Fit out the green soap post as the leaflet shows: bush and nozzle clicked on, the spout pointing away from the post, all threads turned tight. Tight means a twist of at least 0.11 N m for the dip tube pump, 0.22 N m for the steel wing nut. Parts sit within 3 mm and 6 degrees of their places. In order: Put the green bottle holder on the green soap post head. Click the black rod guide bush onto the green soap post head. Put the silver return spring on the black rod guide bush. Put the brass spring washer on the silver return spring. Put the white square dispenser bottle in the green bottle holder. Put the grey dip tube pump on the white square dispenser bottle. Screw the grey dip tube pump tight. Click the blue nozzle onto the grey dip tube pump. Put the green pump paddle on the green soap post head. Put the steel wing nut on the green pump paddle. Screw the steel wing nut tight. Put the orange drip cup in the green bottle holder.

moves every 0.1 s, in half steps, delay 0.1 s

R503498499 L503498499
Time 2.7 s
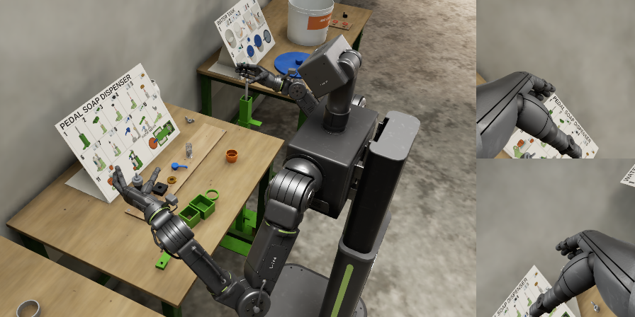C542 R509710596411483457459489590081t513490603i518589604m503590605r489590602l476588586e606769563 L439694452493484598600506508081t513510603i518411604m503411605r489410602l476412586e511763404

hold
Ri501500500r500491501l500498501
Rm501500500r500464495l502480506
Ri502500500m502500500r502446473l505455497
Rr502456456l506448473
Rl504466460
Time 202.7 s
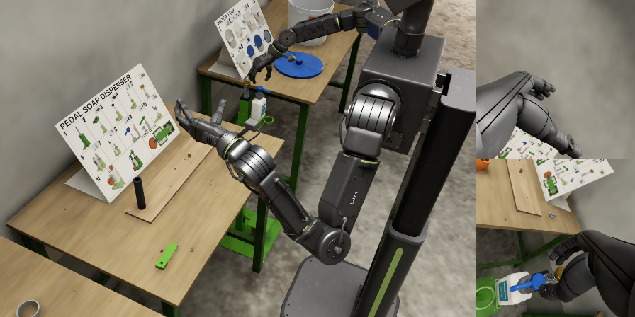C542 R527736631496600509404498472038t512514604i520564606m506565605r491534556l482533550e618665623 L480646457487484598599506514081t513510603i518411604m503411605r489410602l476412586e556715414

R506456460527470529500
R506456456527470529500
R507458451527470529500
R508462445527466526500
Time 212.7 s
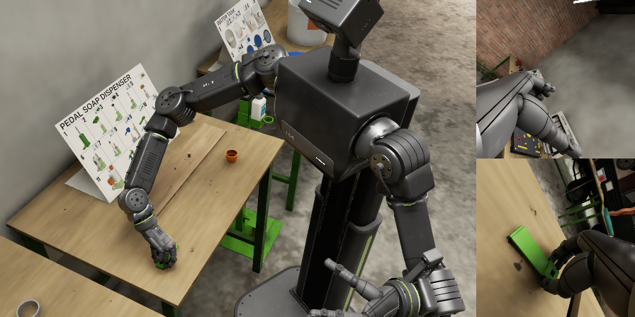C542 R450767435488594468593500464021t513523604i520556605m505556605r491534554l482533548e458688512 L533646339409484538537506593081t513510603i518411604m503411605r489410602l476412586e607715383

R493454508499504502500r500500498
R487442511498508503500t501515496i499492498m499491497r500500498l500500498
R480428519494518506500r500500498
R468412528491528509500t501517494i498491497m499490496r500500498l500500498e488444571
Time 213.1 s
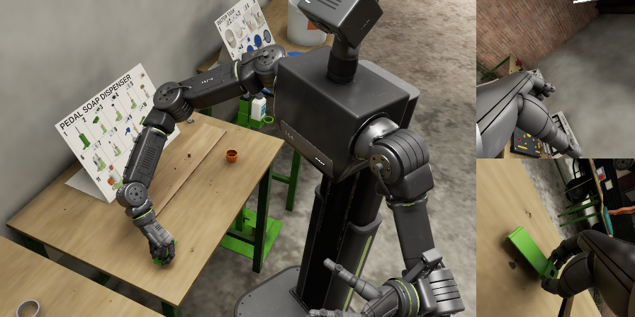C542 R449762436487594468593500463021t513522604i520556605m506555605r492533551l483533546e457685516 L532646339409484538537506593081t513510603i518411604m503411605r489410602l476412586e607715383

R460400535488536509500t502520494i498490497r500501498l500501498
R456398537487536511500t502522492i498489496m500488495r500501498
R461412533488532509500t502522493i499489497
R470430525492526507500r500501499l500501499
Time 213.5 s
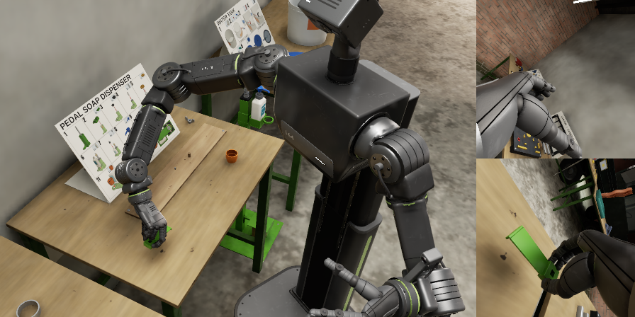C542 R443747440476591467585503447021t513522604i519555605m505555605r492534549l482534544e456675528 L532646339409484538537506593081t513510603i518411604m503411605r489410602l476412586e607715383

R481452514495516504500r500501499
hold
hold
R501496503
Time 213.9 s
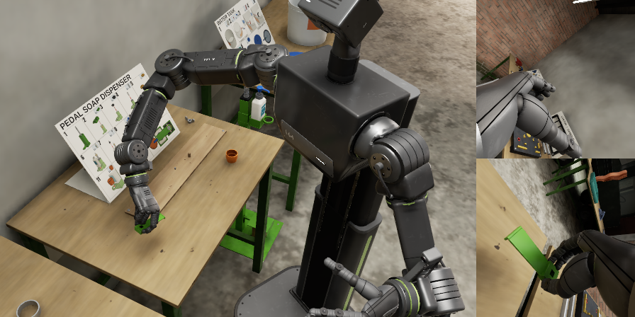C542 R439738443469589467578504437021t513522604i520555605m506555605r492535548l482535543e456671535 L532646339409484538537506593081t513510603i518411604m503411605r489410602l476412586e607715383

hold
hold
hold
Ri499490497r500501499 B499500499
B493502492
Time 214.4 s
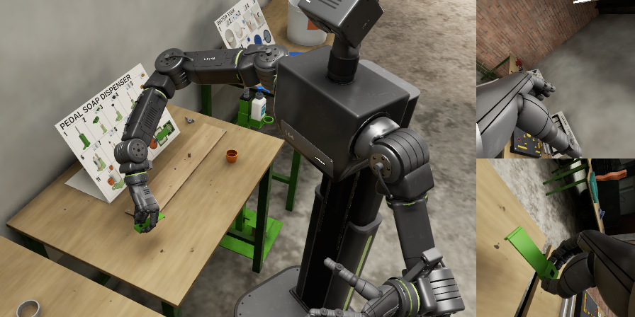C542 R438738444469589467578504437021t513522604i520555605m506555605r492535547l482535543e456670536 L532646339409484538537506593081t513510603i518411604m503411605r489410602l476412586e607715383

B482504478
B469508462
B458511448
R510494506499502502500 B449514437
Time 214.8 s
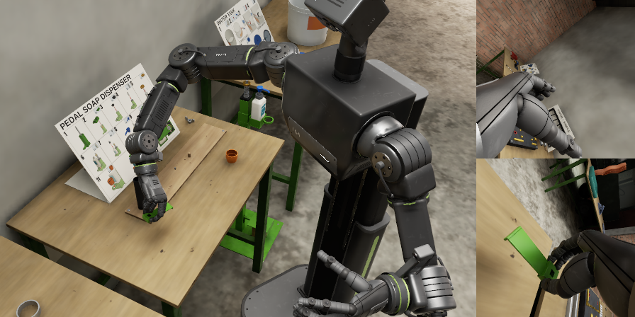C542 R444738457467589469573504431021t513522604i520555605m506555605r492536547l482535543e467670545 L529646345412484545544506589081t513510603i518411604m503411605r489410602l476412586e609715384

B444515431
B442516429
R500500496500500500500 B444516431
B449514437
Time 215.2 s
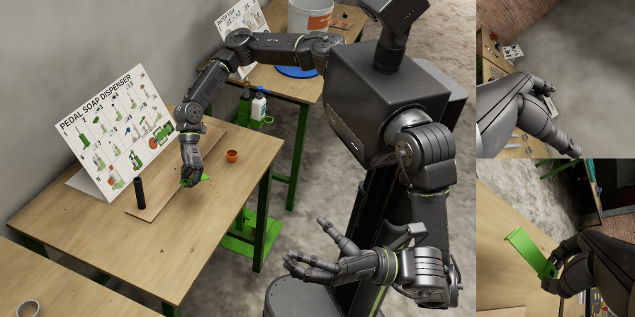C542 R468738491460589477556504418021t513522604i520555605m506555605r492536547l482535543e506670571 L529646364423484562562506578081t513510603i518411604m503411605r489410602l476412586e613715385

R499498497 B458512447
B468509460
B480505475
B492500488
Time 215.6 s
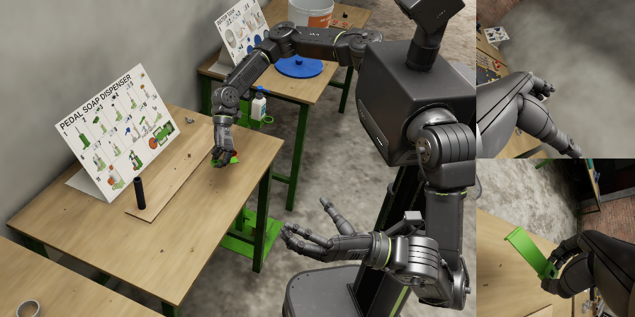C542 R489737510457589483544504410021t513522604i520555605m506555605r492536547l482535543e541671585 L531646376433484572572506569081t513510603i518411604m503411605r489410602l476412586e616714384

B499495488
B499487476
B497480460
B495473447
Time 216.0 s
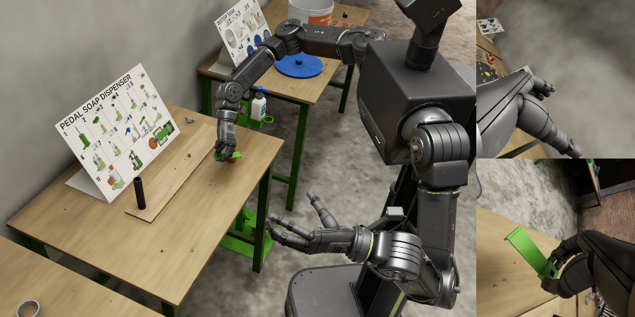C542 R490738520457589486539504408021t513522604i520555605m506555605r492536547l482535543e548670592 L523647383437484576576505565081t513510603i518411604m503411605r489410602l476412586e613714387

B494469436
B493466430
Rt503522492 B493465429
B493466432
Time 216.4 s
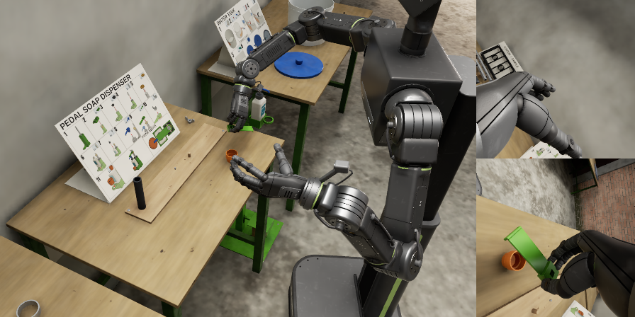C542 R501738559454589494520504402021t513522604i520555605m506555605r492536547l482535543e570670616 L509646419453484587587506549081t513510603i518411604m503411605r489410602l476412586e597715403

B494470438
B495475448
B497481462
B498489478
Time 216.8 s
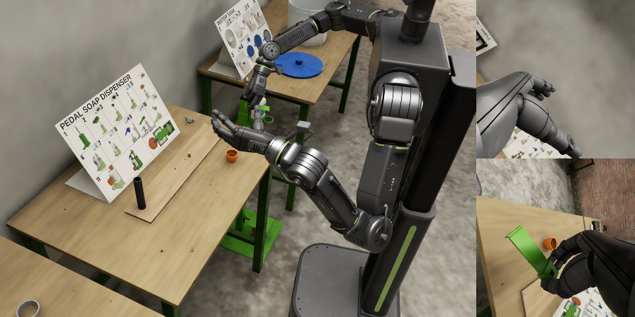C542 R517738592454589501503503400021t514522604i520555605m506555605r492536547l482535543e596670637 L500646452468484593594506533081t513510603i518411604m503411605r489410602l476412586e583715422

hold
R498498492
hold
hold
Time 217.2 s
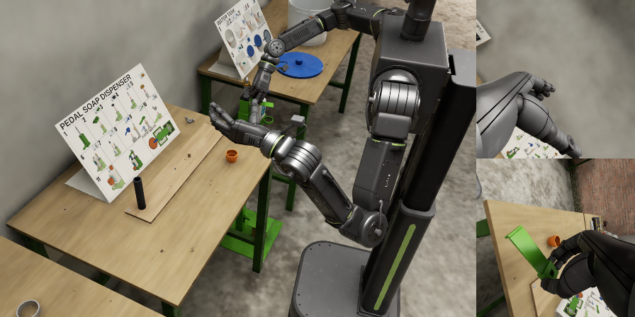C542 R519738595454589503501504400021t514522604i520555605m506555605r492536547l482535543e602670640 L499646456470484594595506531081t513510603i518411604m503411605r489410602l476412586e581715427

hold
hold
R503496504
R500484512500504500500
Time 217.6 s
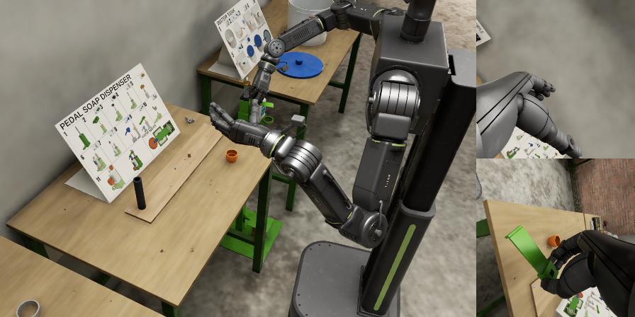C542 R519738595454589503501504400021t514522604i520555605m506555605r492536547l482535543e602670640 L499646456470484594595506531081t513510603i518411604m503411605r489410602l476412586e581715426

R498468524500510500500
R495446550499518502500
R493430574499524502500
R491428598498530503500
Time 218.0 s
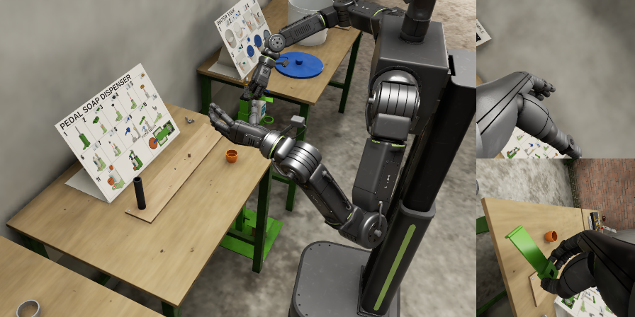C542 R519732600454589505495503400021t514522604i520555605m506555605r492536547l482535543e604669641 L499646456470484594595506531081t513510603i518411604m503411605r489410602l476412586e581715427

R490438613496532503500
R488464624497534501500
R486490627497534498500e511492504
R485514622493532487500e486502497
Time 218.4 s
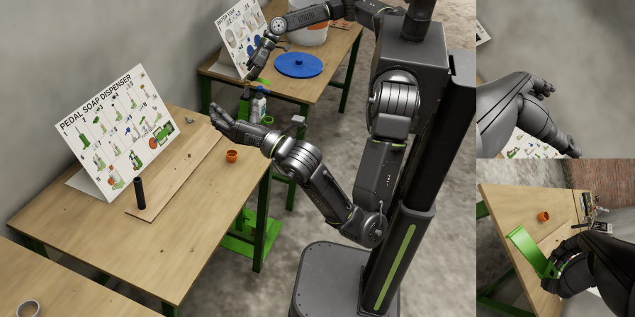C542 R517724619455588512477502403021t514522604i520555605m506555605r492536547l482535543e610665644 L499646456470484594595506531081t513510603i518411604m503411605r489410602l476412586e581715427

R485530609488528477500e463510489
R488538587486524476500
R492540564488518480500t501522493
R496542539493512487500
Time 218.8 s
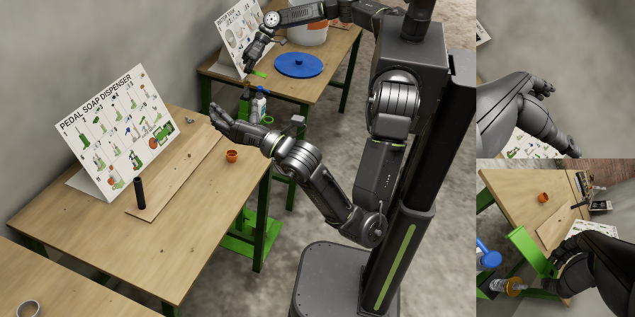C542 R515729636467594512462498407021t514522604i520555605m506555605r492536547l482535543e606666643 L499646456470484594595506531081t513510603i518411604m503411605r489410602l476412586e581715426

R500540521
R502528508
hold
hold
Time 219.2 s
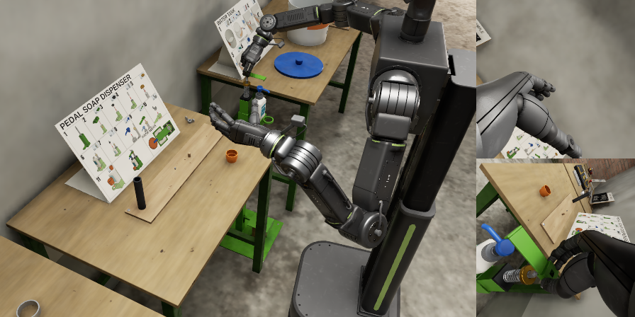C542 R514735640471595511459498409021t514522604i520555605m506555605r492536547l482535543e602669641 L499646456470484594595506531081t513510603i518411604m503411605r489410602l476412586e581715427

hold
hold
R500502496503498499500
R501506494
R501508494
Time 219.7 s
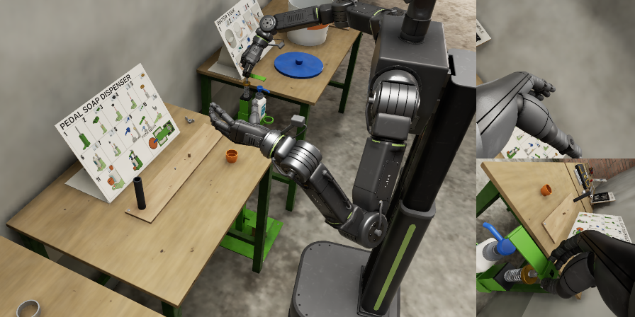C542 R514735640471595512459499409021t514522604i520555605m506555605r492536547l482535543e602669640 L499646456470484594595506531081t513510603i518411604m503411605r489410602l476412586e581715427

R502508497
R501508498
R501508498
R501506498
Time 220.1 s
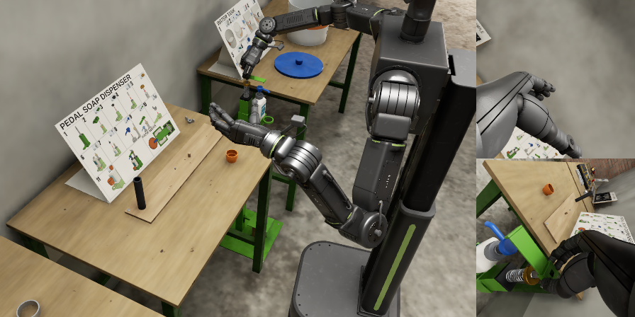C542 R514737640471595512460499409021t514522604i520555605m506555605r492536547l482535543e601670640 L499646456470484594595506531081t513510603i518411604m503411605r489410602l476412586e581715427

hold
hold
hold
R503506499
R503512499502498501500
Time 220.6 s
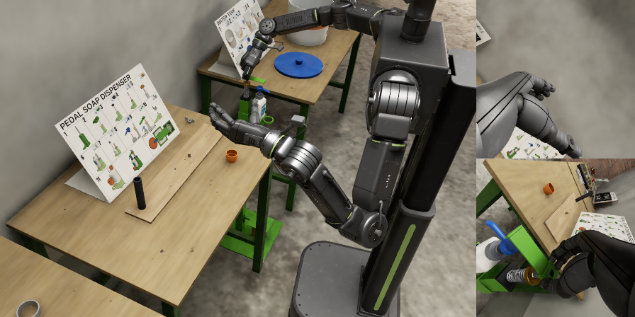C542 R514738640471595512460499409021t514522604i520555605m506555605r492536547l482535543e601671640 L499646456470484594595506531081t513510603i518411604m503411605r489410602l476412586e581715427

R503514499
R501512498
R501510498500500500500
R501510498
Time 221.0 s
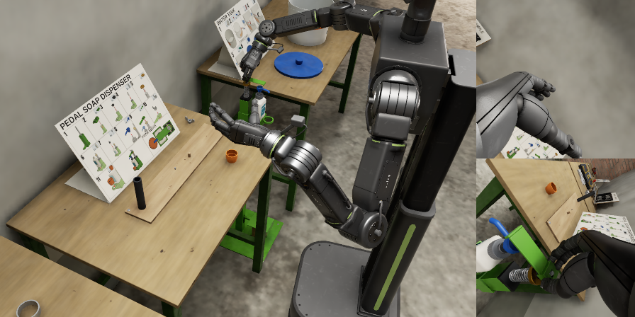C542 R514740640471595512460500408021t514522604i520555605m506555605r492536547l482535543e600672639 L499646456470484594595506531081t513510603i518411604m503411605r489410602l476412586e581715426

hold
hold
hold
hold
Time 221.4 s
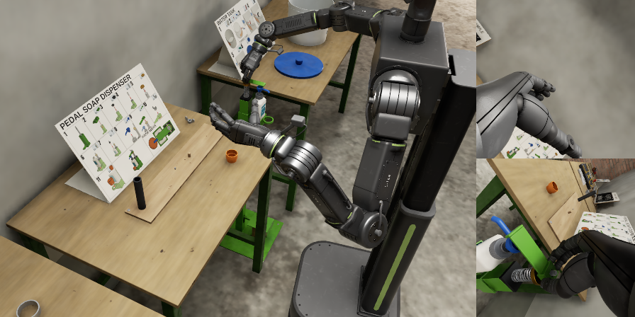C542 R514742640471595512460500408021t514522604i520555605m506555605r492536547l482535543e600673639 L499646456470484594595506531081t513510603i518411604m503411605r489410602l476412586e581715427

R503506499
R503512499
R503512499
hold
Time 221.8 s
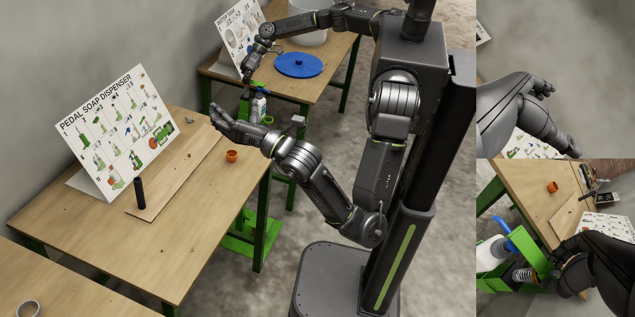C542 R514743640471595512460500408021t514522604i520555605m506555605r492536547l482535543e600673639 L499646456470484594595506531081t513510603i518411604m503411605r489410602l476412586e581715426

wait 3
Rt500517495i499493498m499491496
Rt500506499i500498500m500497499
Rt500499500i500501500m500501500
Rt500499500i500501500m500501500
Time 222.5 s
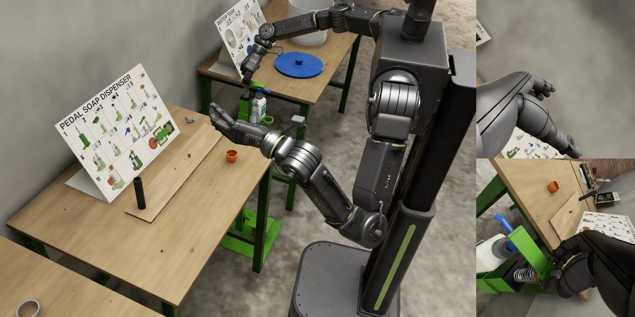C542 R514743640471595512460500408022t513521605i521556606m506555605r492536547l482535543e600674638 L499646456470484594595506531081t513510603i518411604m503411605r489410602l476412586e581715427

Rt500498500i500502500m500502500
Rt500498500i500502500m500502500
Rt500495500i500506500m500506500r500499501l500500501
Rt500493500i500508500m500508500l501498502
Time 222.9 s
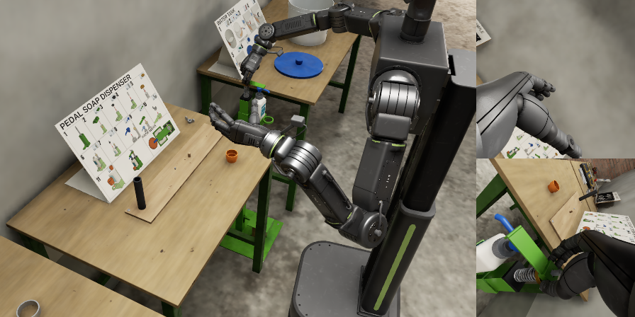C542 R514744640471595512460500408027t513519605i521558606m506558605r492536547l482535543e600674638 L499646456470484594595506531081t513510603i518411604m503411605r489410602l476412586e581715426

R501498498t500495500r500498505l500499504
Ri499503500r500499504l500499503
hold
Rr500500502l500500503
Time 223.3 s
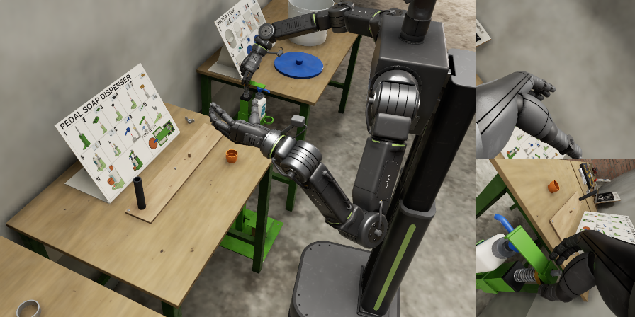C542 R514744640471595512460500408039t513513605i520565606m506565605r492534551l482533546e599674638 L499646456470484594595506531081t513510603i518411604m503411605r489410602l476412586e581715426

R503496499
R508482498m499500500r500500502
R512464495r500500502
R516442493502502501500l501500501e530464519
R522426494503506504500r500500502e541454525
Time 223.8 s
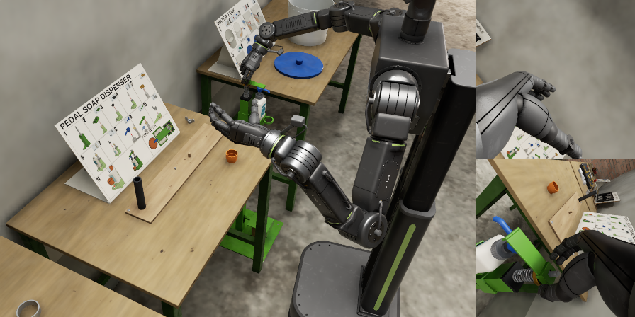C542 R515741639471595512460500408040t513513605i520565606m505565605r492534553l482533549e601672639 L499646456470484594595506531081t513510603i518411604m503411605r489410602l476412586e581715427

R541420504506512510500
R563422519508518514500
R579436530509520517500
R583450532509520517500
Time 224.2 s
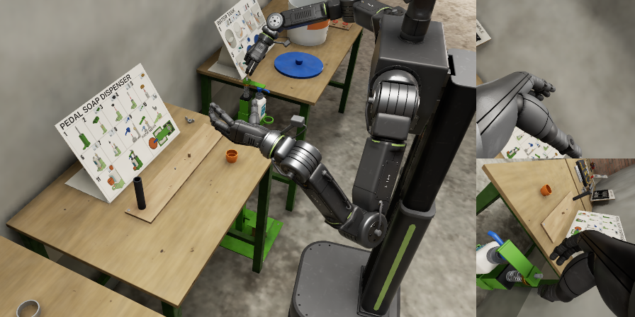C542 R518731640469594516456501410040t513513605i520565606m505565605r492534555l482533550e612664644 L499646456470484594595506531081t513510603i518411604m503411605r489410602l476412586e581715427

R570466527507516513500
R553478520505512507500
R530486512503506504500
hold
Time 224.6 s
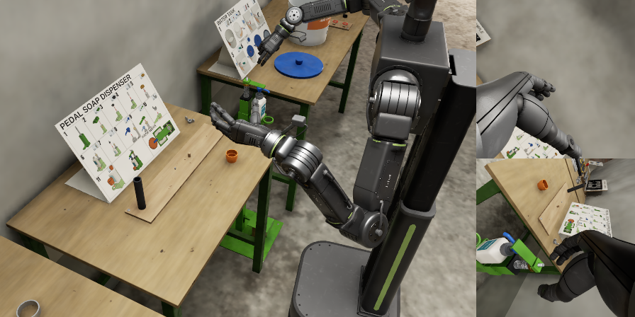C542 R531723645463590525447501415040t513513605i520565606m505565605r492534555l482533550e627659646 L500646456470484594595506531081t513510603i518411604m503411605r489410602l476412586e581714427

hold
hold
hold
B500501500
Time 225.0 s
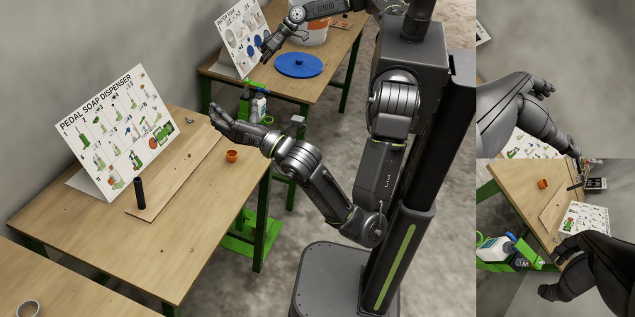C542 R533722646463589526445501416040t513513605i520565606m505565605r492534555l482533550e629658646 L499646456470484594595506531081t513510603i518411604m503411605r489410602l476412586e581714427

B504506502
B510515507
B517525512
R492498489 B523535516
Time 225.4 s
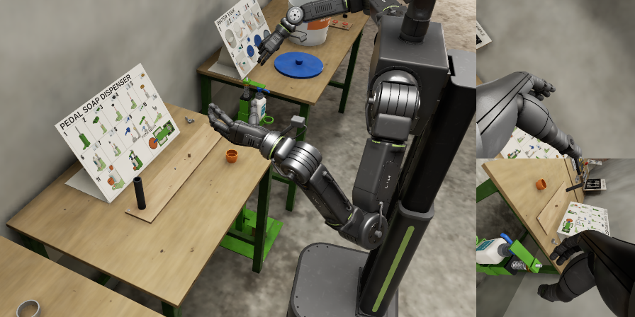C542 R530722644462589525446501416040t513513605i520565606m505565605r492534555l482533550e626658644 L499645454470484594595507532081t513510603i518411604m503411605r489410602l476412586e579714424

B528544520
B532550522
B535553524
B535554525
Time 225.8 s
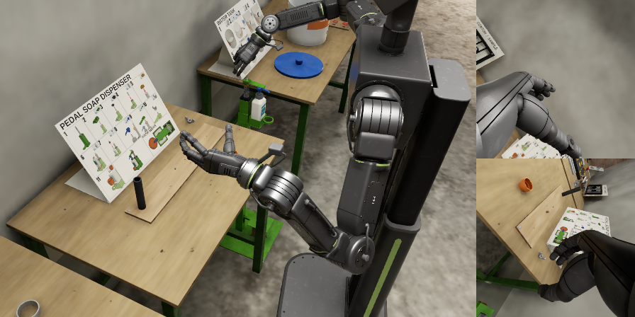C542 R503722620461589523452502413040t513513605i520565606m505565605r492534555l482533550e603658629 L483646428464484592592506538081t513510603i518411604m503411605r489410602l476412586e568714407

B534553524
B532549522
B528543520
B523535516
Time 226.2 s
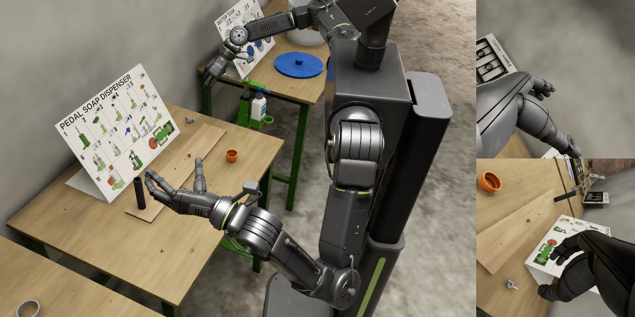C542 R476722593460589520458502409040t513513605i520565606m505565605r492534555l482533550e575658610 L469646400457484589590506544081t513510603i518411604m503411605r489410602l476412586e556714386

B517525512
B510515507
B505505502
B511496500
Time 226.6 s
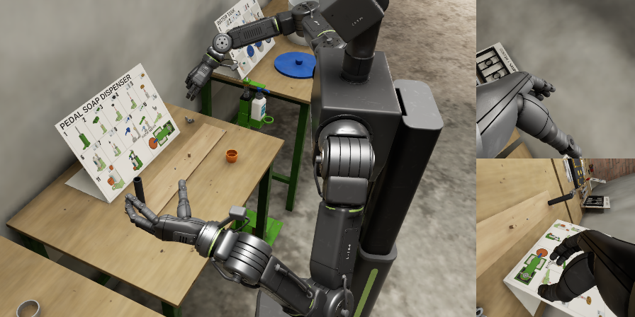C542 R465722581459589519460502408040t513513605i520565606m505565605r492534555l482533550e561658599 L464646388455484588588506547081t513510603i518411604m503411605r489410602l476412586e551715374

B524490500
B536486500
B543485500
B542485500
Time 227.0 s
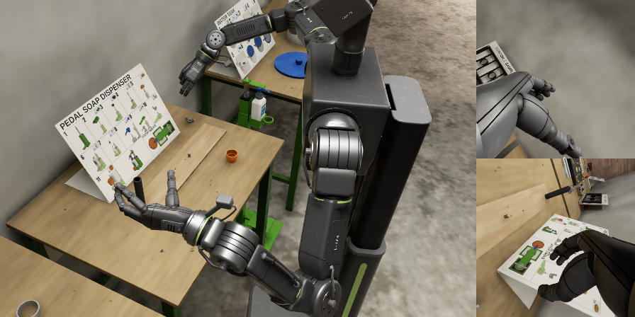C542 R459721586458589519460501408040t513513605i520565606m505565605r492534555l482533550e552658603 L459645393455484588588507547081t513510603i518411604m503411605r489410602l476412586e542714378

B534488500
B521492500
hold
hold
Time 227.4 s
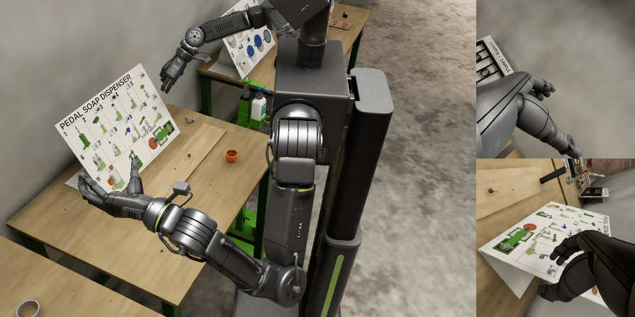C542 R441723594459589519461501408040t513513605i520565606m505565605r492534555l482533550e539658610 L441646401455484588588506547081t513510603i518411604m503411605r489410602l476412586e528715385

hold
hold
hold
hold
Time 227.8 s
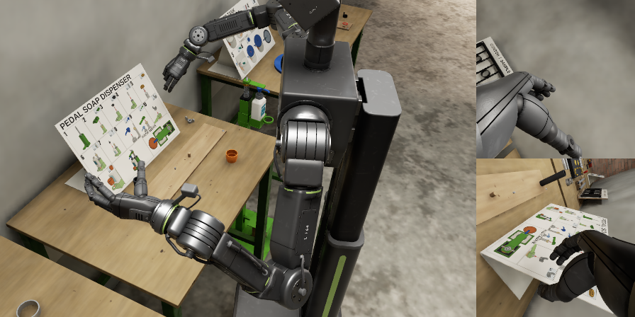C542 R444722593459589519460501408040t513513605i520565606m505565605r492534555l482533550e538658610 L443646400455484588588506547081t513510603i518411604m503411605r489410602l476412586e528714385

hold
hold
hold
hold
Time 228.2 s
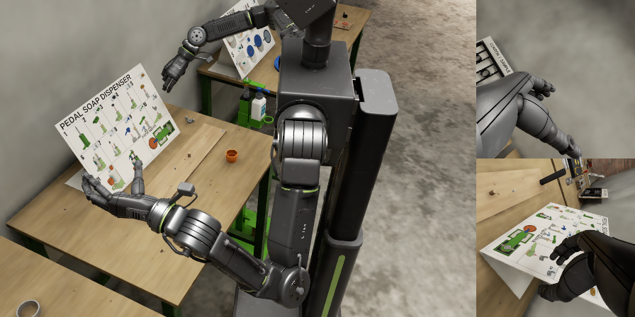C542 R443722593459589519460501408040t513513605i520565606m505565605r492534555l482533550e538658610 L443646400455484588588506547081t513510603i518411604m503411605r489410602l476412586e528714385

hold
hold
hold
hold
